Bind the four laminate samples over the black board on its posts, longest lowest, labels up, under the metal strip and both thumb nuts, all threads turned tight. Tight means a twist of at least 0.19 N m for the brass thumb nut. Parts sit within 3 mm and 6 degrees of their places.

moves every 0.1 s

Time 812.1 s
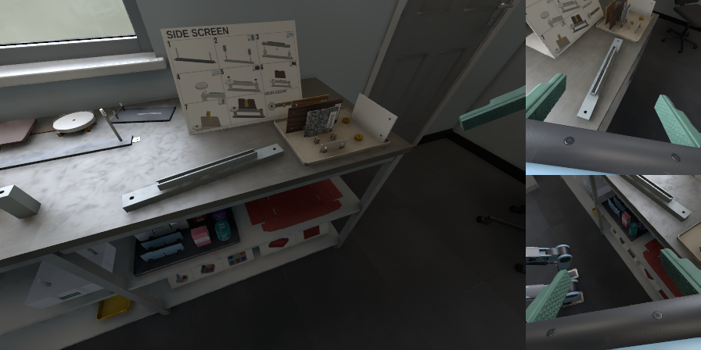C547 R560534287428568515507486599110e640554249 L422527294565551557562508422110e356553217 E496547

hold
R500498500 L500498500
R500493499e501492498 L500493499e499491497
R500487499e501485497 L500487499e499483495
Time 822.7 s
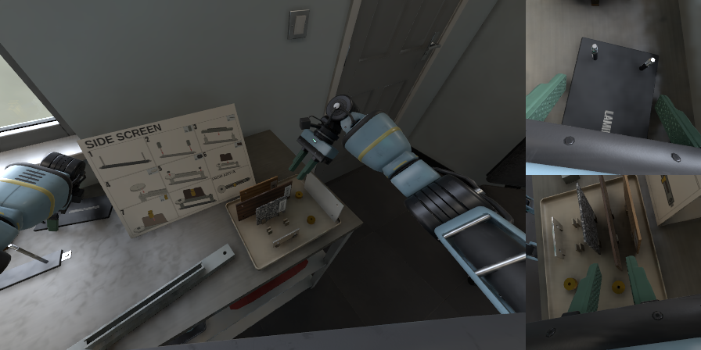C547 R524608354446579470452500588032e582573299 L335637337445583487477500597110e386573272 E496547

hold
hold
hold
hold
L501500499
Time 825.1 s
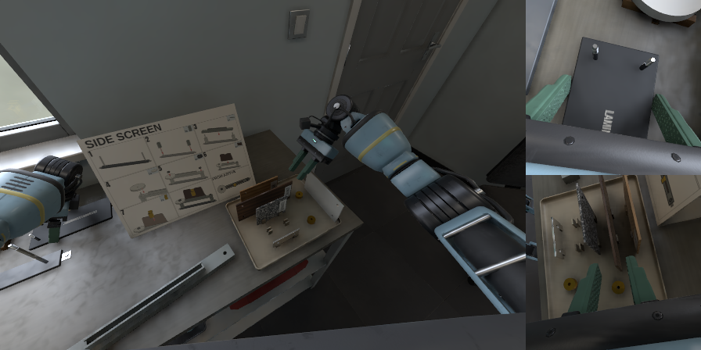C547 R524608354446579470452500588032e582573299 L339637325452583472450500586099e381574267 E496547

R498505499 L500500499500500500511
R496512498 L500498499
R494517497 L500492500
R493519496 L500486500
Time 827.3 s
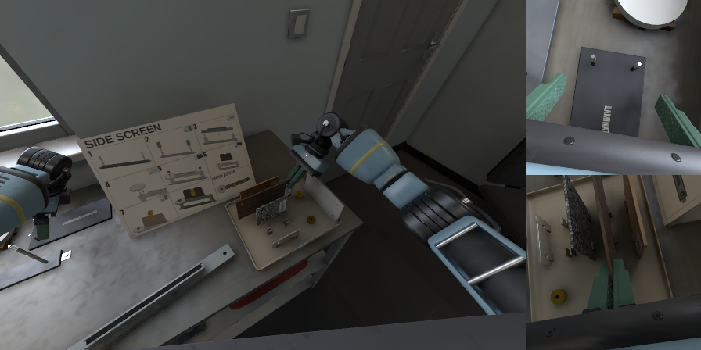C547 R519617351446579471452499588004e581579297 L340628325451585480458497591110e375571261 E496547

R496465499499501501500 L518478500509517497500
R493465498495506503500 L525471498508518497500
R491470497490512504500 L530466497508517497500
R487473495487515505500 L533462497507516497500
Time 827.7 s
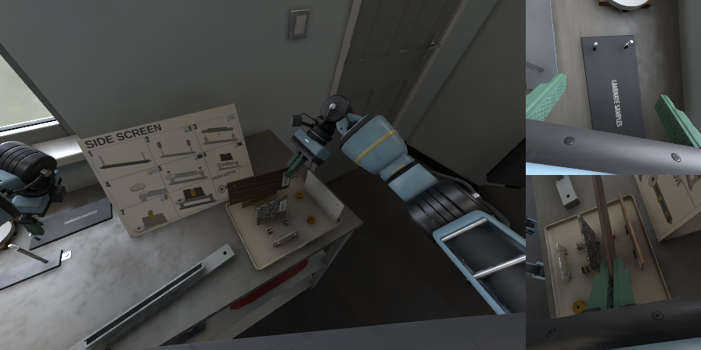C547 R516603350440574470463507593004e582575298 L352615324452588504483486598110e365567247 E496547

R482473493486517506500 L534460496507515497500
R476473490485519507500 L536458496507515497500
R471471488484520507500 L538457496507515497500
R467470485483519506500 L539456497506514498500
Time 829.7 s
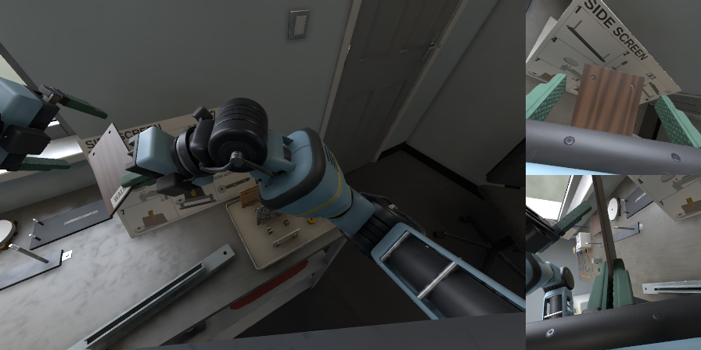C547 R444558302410544504542582537004e552584296 L415556326507573568562443554110e361554244 E496547

hold
R500500500
hold
R500500500500500500500
L500503502
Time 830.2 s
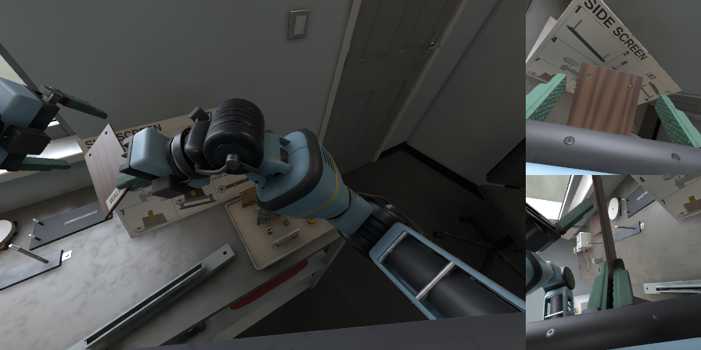C547 R444559302410544504542583537004e551584296 L415556326507573568562443554110e361554244 E496547

L500507504500501501500
L500512507
L501514509501501501500
L501511509
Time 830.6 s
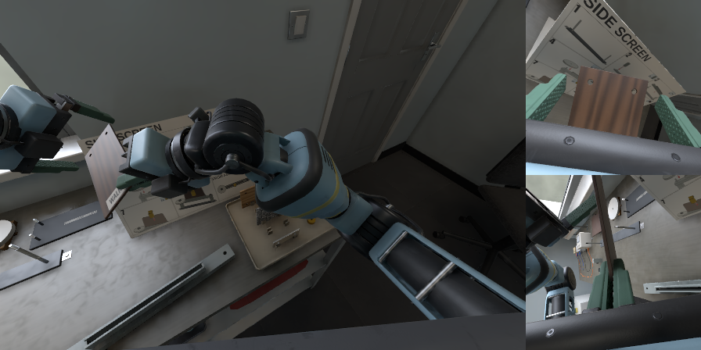C547 R444559302411544504543582537004e551584296 L415560329507572569563444553110e361556245 E496547

L501507506
L501504503
hold
hold
L500500500500500500466
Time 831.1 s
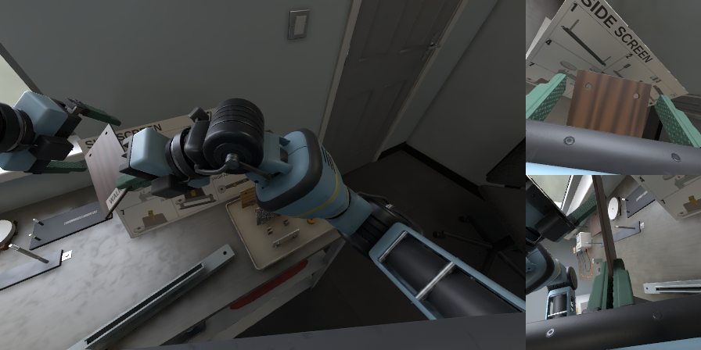C547 R444559302410544504543582537004e551584296 L416562331507572569564444553110e362557245 E496547

hold
hold
hold
hold
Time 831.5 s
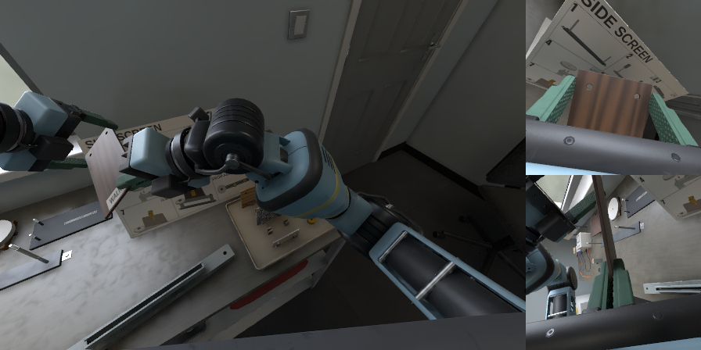C547 R444559302410544504543582537004e551584296 L416562331507572569564444553089e362557245 E496547

hold
hold
hold
R500500500500500500523
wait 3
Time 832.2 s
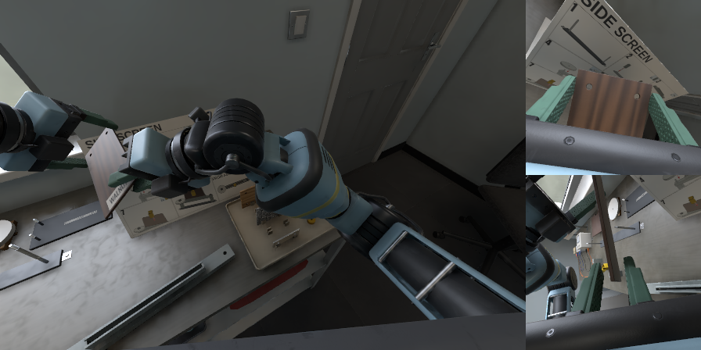C547 R444559302410544504543582537027e551584296 L416562331507572569564444553089e362557245 E496547

R503498500
R511494500
R523489500
R535484500
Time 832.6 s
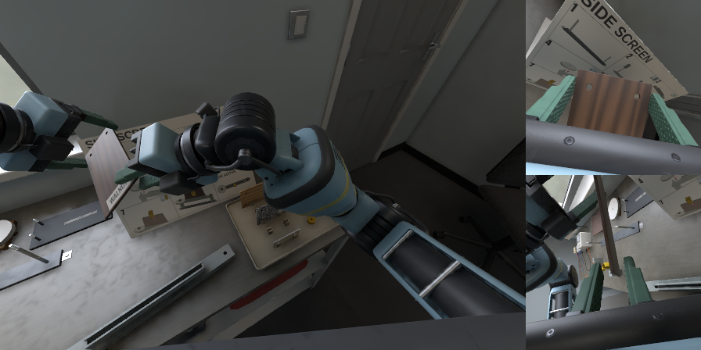C547 R449556302410544504543582537027e555583296 L416562331507572569564444552089e362557245 E496547

R543487503502500498500 L496500499
R548500511506500495500 L485500496
R549514517509500493500 L471501493499499501500
R549523520509501492500 L457505490496499503500
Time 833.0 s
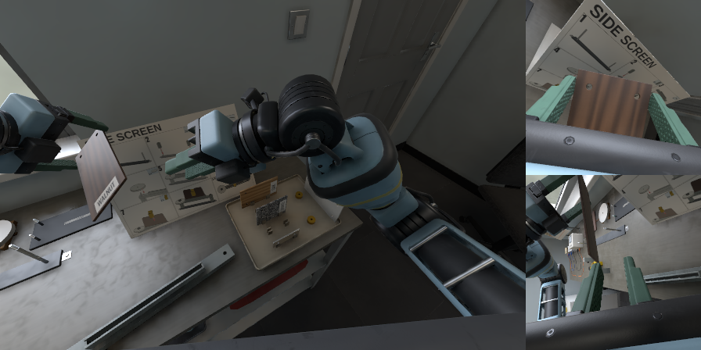C547 R469556306413549508548576544027e571582297 L409563329506573569564444553089e359555239 E496547

R549527520509501493503e545510487 L447509488492498508500
R548529518508502493500 L444513487487496514500
R548529517508502493500 L444516487484493517500
R549528516508502493500 L443518489485491517500
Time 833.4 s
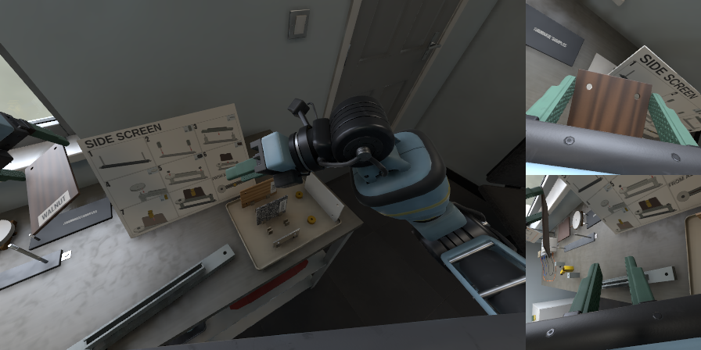C547 R490567314419556518556564552030e591586290 L385568324489583555569466564089e357551231 E496547

R550529514507503493500 L443522491487489517500
R550528512507503493500 L444526492489487516500
R551528511508503492500 L448529494491485514500e501504502
R551527510508504492500 L451533497494483513500e502507505
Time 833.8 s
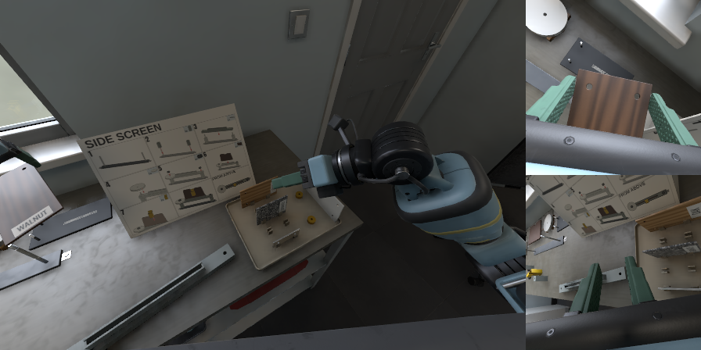C547 R512580319427562528565551556030e611587277 L361579320461585536560493580089e357552231 E496547

R552526508508504492503 L456537499496480511500e503511508
R553526507508504491500 L462542501498477509500
R553525506509505490500 L469544504500475507500
R554526505510506490500 L476546506500474504500
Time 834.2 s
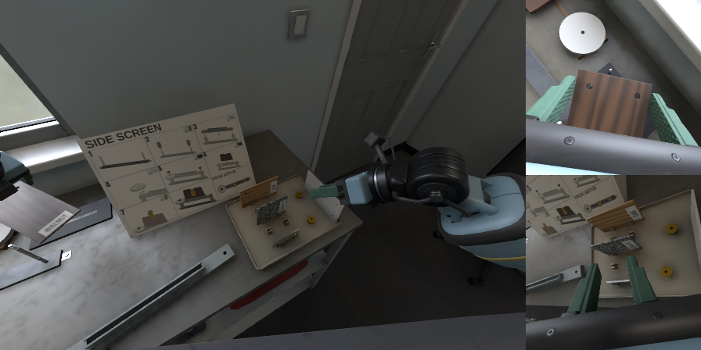C547 R534591323438567541575535557033e628582260 L344596321441579517531503595089e359558236 E496547

R553526505511507488500 L483544507501473501500
R550526505513508486500 L491541507503472498500
R542525505513508486500 L497537506503472496500
R526521505509506489500 L500531505503473494500
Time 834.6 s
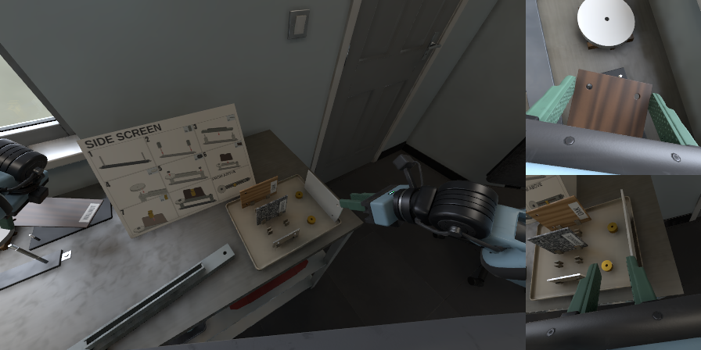C547 R555602325456567560585509552033e639573244 L338614323441580494490500600089e367568249 E496547

R513515505506504492500 L502526504503475493500e517506527
R505507503 L504521504502478493500e515500524
L504516502502481493500
L503512501502485494500
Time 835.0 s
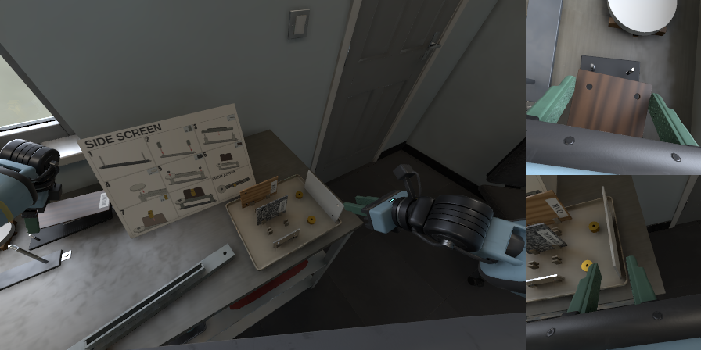C547 R559606326463567565587500549033e639574243 L339623324454586479457500590089e374570260 E496547

R500500500 L501508500502491496500
L501504500501496498500
L500501500500499499500
hold
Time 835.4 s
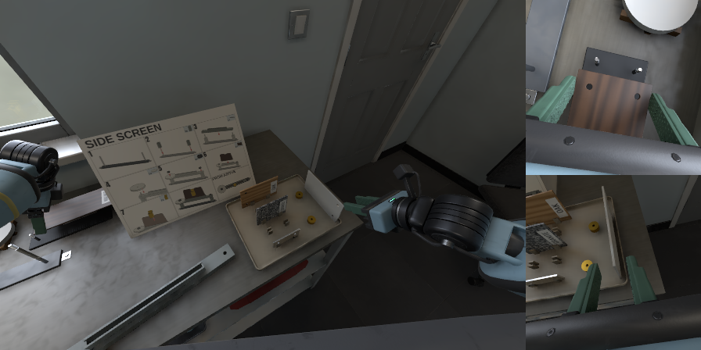C547 R559606326463567565587500549033e639574243 L339626324460588476449500586089e376571262 E496547

hold
L495499497
L489499494
L483500490500500499500
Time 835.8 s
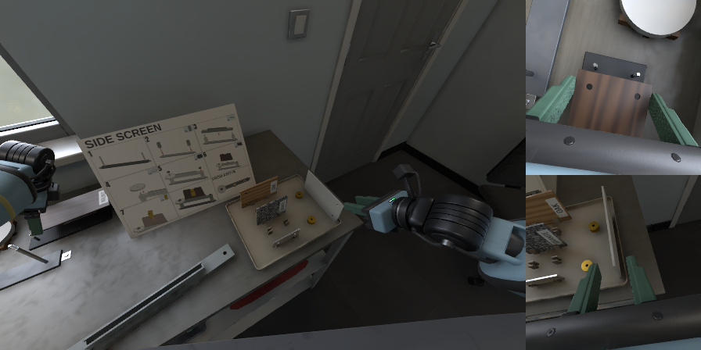C547 R559606326463567565587500549033e639574243 L337625323460588476449500586089e375570261 E496547

L480501489
L486502492
L496504497
hold
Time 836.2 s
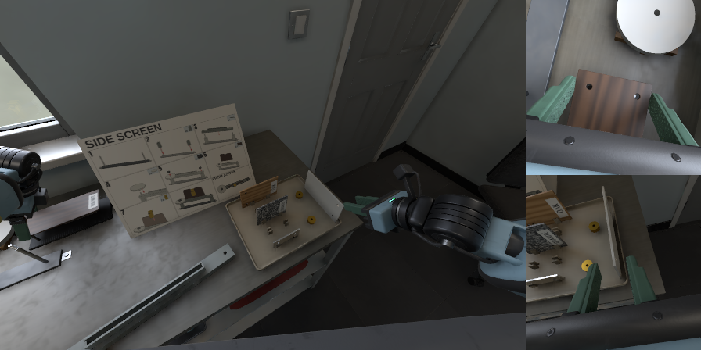C547 R559606326463567565587500549033e639574243 L331626320460589476449501586089e373570259 E496547

hold
hold
L500501500
L500503500
L500505500
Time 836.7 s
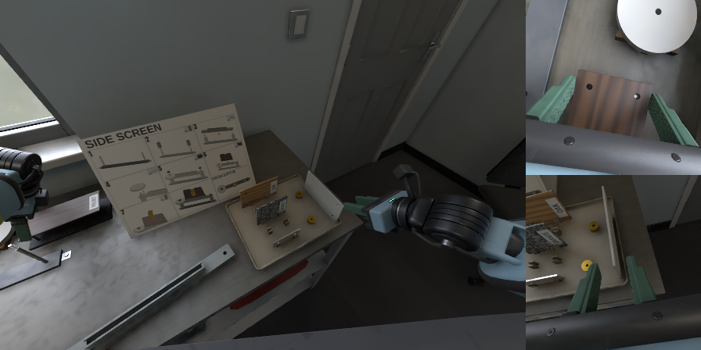C547 R559606326463567565587500549033e639574243 L331627320460588476449501586089e373570259 E496547

L500505500
L501505500
L501505500
L500505500
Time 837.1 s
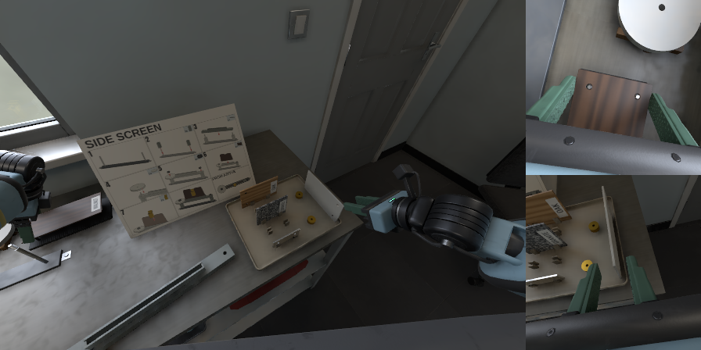C547 R559606326463567565587500549033e639574243 L332630320460588476449501586089e374571260 E496547

L500504500
L500504500
L500505500
L500505500
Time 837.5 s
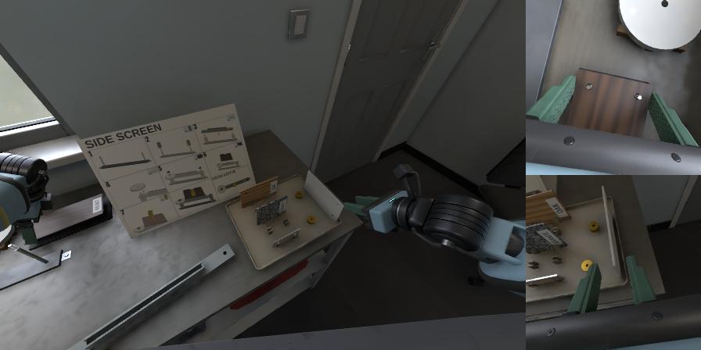C547 R559606326463567565587500549033e639574243 L331632320460589476449501586089e374572260 E496547

L501505500
L501505500
L500505500
L500505500
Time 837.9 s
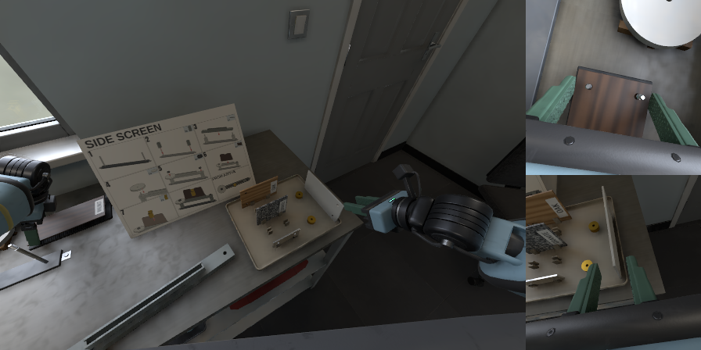C547 R559606326463567565587500549033e639574243 L332634320460588476449501586089e375573260 E496547

L500505500
L500503500
L500501500
hold
hold
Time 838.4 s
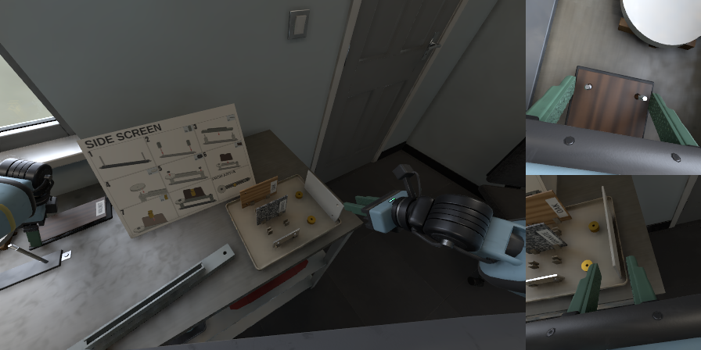C547 R559606326463567565587500549033e639574243 L331635320460588476449500586089e375573261 E496547

R497506502 L500501500500500499513
R495512504500501500500 L500500500
R493518507 L500496500
R493521509 L500491500
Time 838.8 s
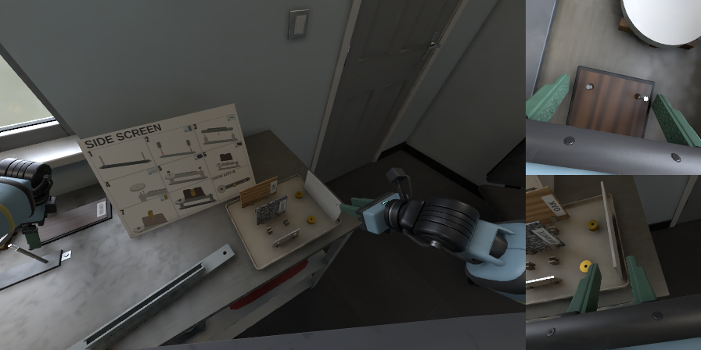C547 R557611328464567565588500548033e636579244 L332635320461589476450501586102e375573260 E496547

R494521509 L500485500
R495520508 L500482500
R496516507 L500484500
R497512505 L500489500
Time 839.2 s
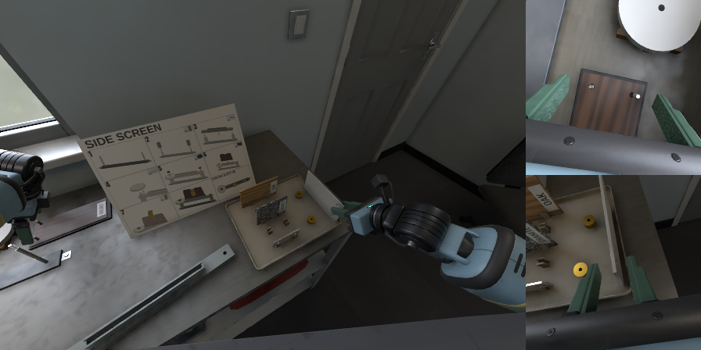C547 R555619332464567565588501548033e632587245 L332628320461589476449501586102e373571259 E496547

R498506503 L500494500
hold
hold
R500499500500500500468
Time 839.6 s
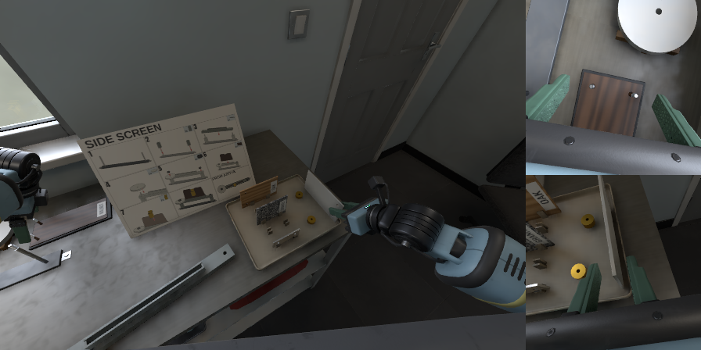C547 R554621333464567565588501548033e631588245 L332627320461589476449501586102e373570259 E496547

hold
R500500500
hold
hold
hold
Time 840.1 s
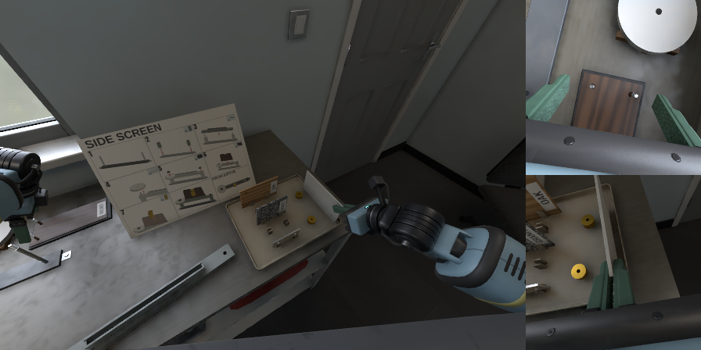C547 R554621333464567565588500548004e631588245 L332627320461589476449501586102e373570259 E496547

R501492500 L501496501501504500500
R500483500 L502492503503510500500
R498473500503495499500 L504485506506516500500
R495468500507490499500e511479505 L508480507507521500500
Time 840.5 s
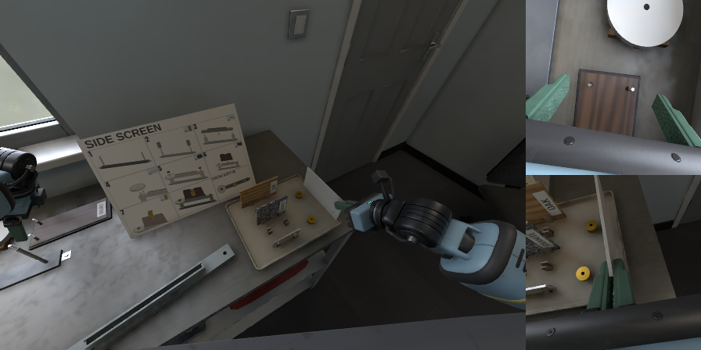C547 R554614332463566565586499550004e632585246 L333623321458590486462497592102e369569253 E496547

R488464500512483498500 L514471508508524500500
R480463499515478496500 L519465509508526500500
R472460498516477496500 L524458509507526500500
R465458497515477497500 L528456509507526500503
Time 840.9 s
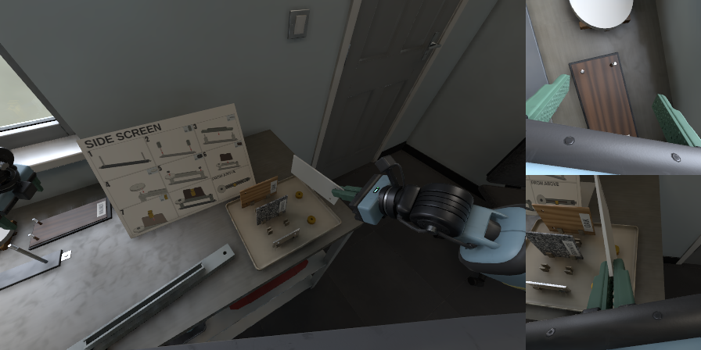C547 R546598332447555564568483572004e635577250 L341608325457590512499486599102e362563241 E496547

R461457496515478497500 L531453508507525500500
R458456496515479496500 L533453506506525499500
R457457495514480496500e483499533 L534454506505524499500
R456458495513480497500 L536455505505522499500
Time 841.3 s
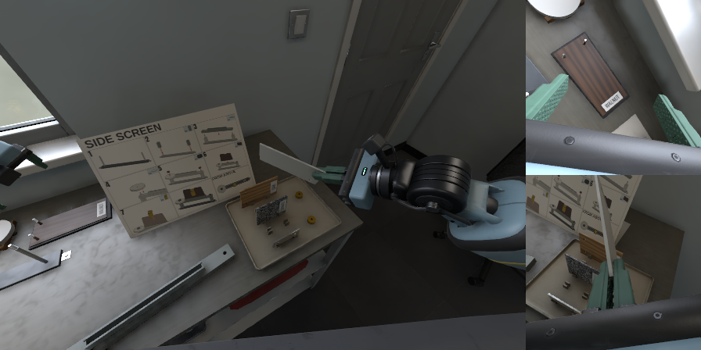C547 R528579330430546555541462583004e630577262 L355588328466587535535477591105e358556235 E496547

R455459495512481497500 L537455503505521499500
R455460494512482497500 L538456502505522499500
R455460494512482497500 L540457502505522498500
R455460494512482497500 L541458501504521498500
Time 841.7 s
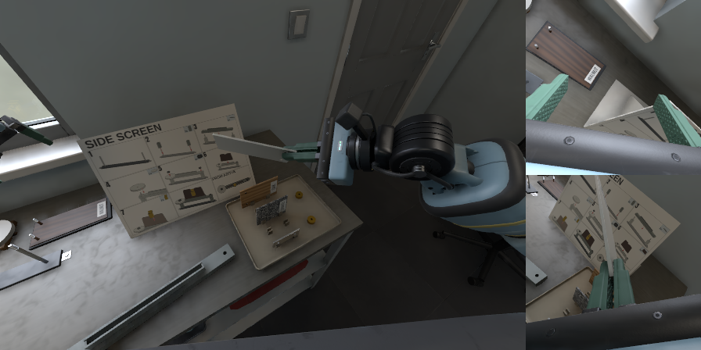C547 R509562327419541542515445582004e617575279 L372569329482585550562470573105e357552235 E496547

R455461494512482497500 L542459499504521498500
R456462494512482497500 L543461498504521498503
R456462493513481497500 L544462497504521498500e504494515
R456462493513480497500 L545462497505521498500
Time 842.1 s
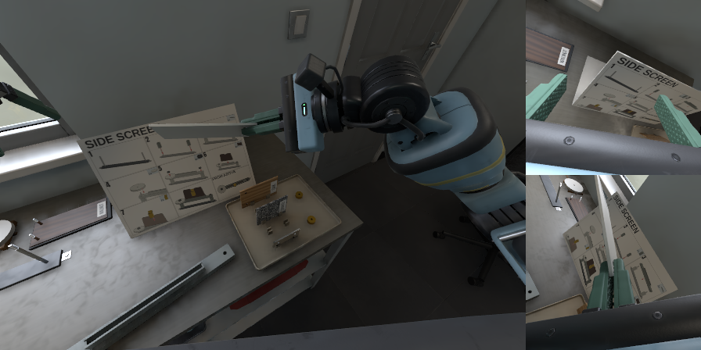C547 R489545324411539525489430571004e600567295 L391552328501582558581465548108e359550241 E496547

R456463492514479497500 L547464496505522498500
R457464492514479497500 L548465495504523498500
R460467493515478496500 L549466494505524498500
R464471493516476496500 L550467493505525497500
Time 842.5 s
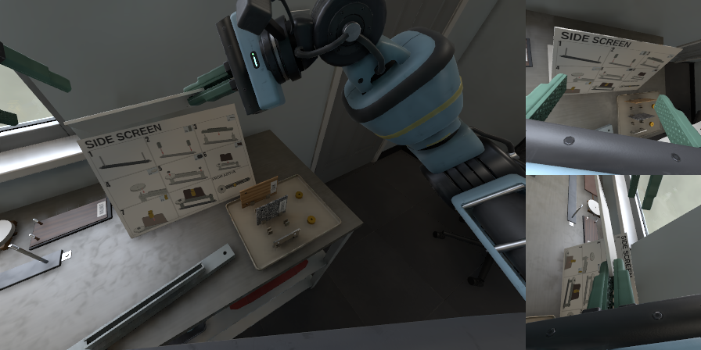C547 R471530321409541503465419547004e580554305 L412536326523577559591461515108e363548251 E496547

R472477493516476496500 L550470492505526496500
R480483494516477496500 L550472491505527496500
R489490496513481497500 L549476491506527496500
R495495498509487499500 L546479491506527496500
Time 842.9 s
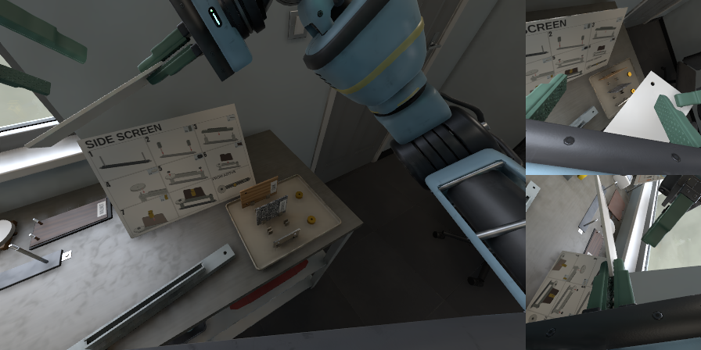C547 R461522318414548483450414513004e564545307 L434524322550571550587456476108e371546263 E496547

R499498499505494500500 L542484493506527496500
L537489494506526496500
R500500500500500500500 L530496496504519496500
L523501499502510498500
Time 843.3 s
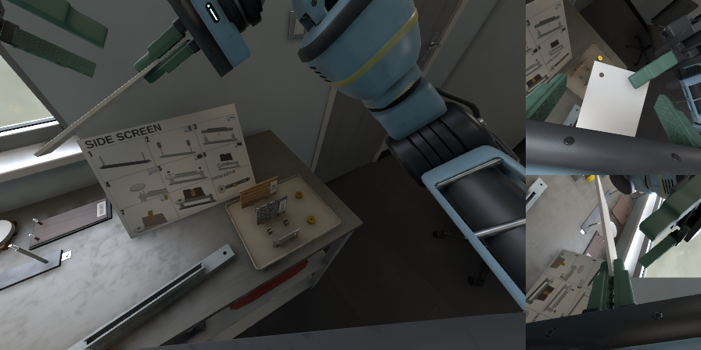C547 R461522318415549481449414507004e563544307 L450519319569564534569455444108e378547272 E496547

L513502500501504499500
hold
L500500500
hold
L500501500
